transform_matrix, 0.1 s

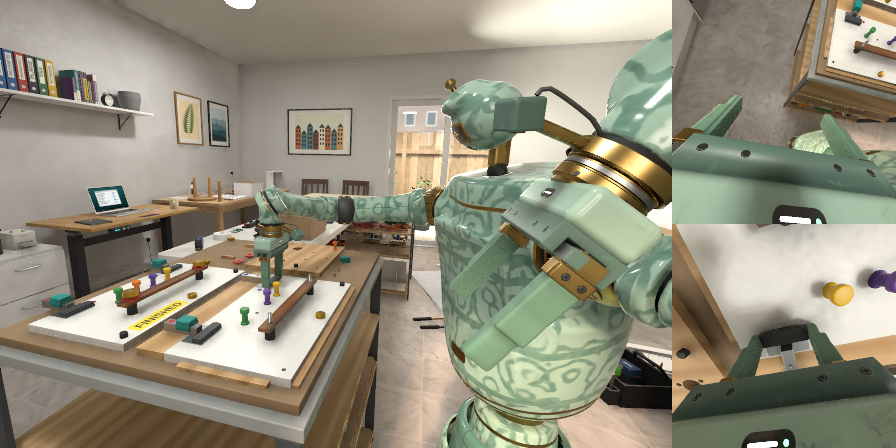R 573 -249 53, 0 0 -100, 39 92 0, 63. L 369 372 254, 54 -22 -81, -38 -92 -1, 110. Base. Camera 520 610 376, -13 -97 -20, -99 13 2
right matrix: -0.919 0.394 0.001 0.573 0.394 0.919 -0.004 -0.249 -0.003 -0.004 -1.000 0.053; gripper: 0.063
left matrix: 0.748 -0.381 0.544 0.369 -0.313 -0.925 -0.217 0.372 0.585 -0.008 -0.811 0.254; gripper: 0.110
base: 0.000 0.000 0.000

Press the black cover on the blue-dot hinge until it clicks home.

right matrix: -0.919 0.394 0.002 0.573 0.394 0.919 -0.006 -0.248 -0.004 -0.005 -1.000 0.053; gripper: 0.053
left matrix: 0.748 -0.381 0.544 0.369 -0.313 -0.925 -0.217 0.372 0.585 -0.007 -0.811 0.254
